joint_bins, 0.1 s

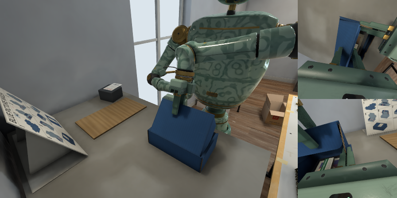R joints 29 31 -71 121 -21 -93 109, 468 -107 106, 99 -2 -13, -2 -100 0, 2. L joints 104 7 -101 93 108 -94 26, 485 -30 161, 29 0 -96, -96 0 -29, 32. Torso joints 347. Base. Camera 915 194 474, -67 -57 -48, -62 78 -5

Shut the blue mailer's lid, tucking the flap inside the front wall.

128 128 128 128 128 128 128 0 128 128 127 130 126 128 130 72 128 128 128 128
